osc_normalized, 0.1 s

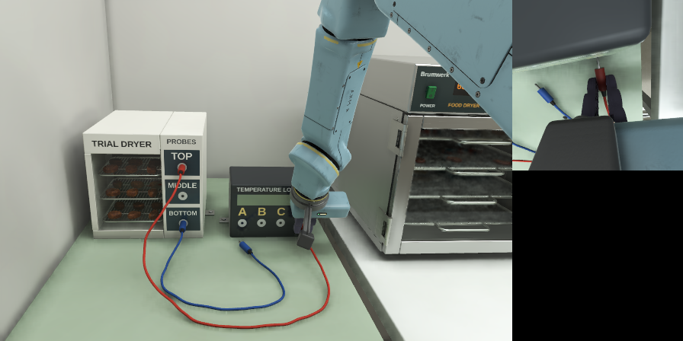R 673 63 44, 45 0 -89, 1 -100 0, 11. Camera -14 233 396, 94 -10 -32, -10 -99 4

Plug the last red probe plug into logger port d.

[0.015, -0.004, 0.002, 0.000, 0.000, 0.000, 1.00]
